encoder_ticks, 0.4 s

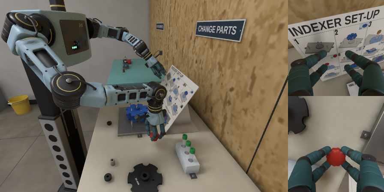R joints 48 26 -64 71 54 -82 -84, 521 -164 918, 0 0 -100, -54 84 0, 20, tips 19 -18 130, 19 18 131, -19 19 131, -19 -19 131. L joints 66 68 -85 123 -145 61 -21, 523 250 1080, 64 0 -76, 0 -100 0, 39, tips 19 27 131, 19 -28 131, -19 -27 131, -19 28 131. Torso joints 871. Base. Camera 571 -699 1378, -16 88 -44, 98 17 -1
2600,2346,1316,2853,2665,1115,1090,20,19,-18,130,19,18,131,-19,19,131,-19,-19,131,2799,2826,1078,3448,399,2741,1810,39,19,27,131,19,-28,131,-19,-27,131,-19,28,131,871,0,0,2048

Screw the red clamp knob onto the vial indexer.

2654,2342,1232,3026,2704,1046,856,5,19,-10,128,19,4,126,-19,5,126,-19,-4,125,2801,2826,1080,3449,402,2743,1809,38,19,27,131,19,-27,131,-19,-28,131,-19,28,131,870,0,0,2048
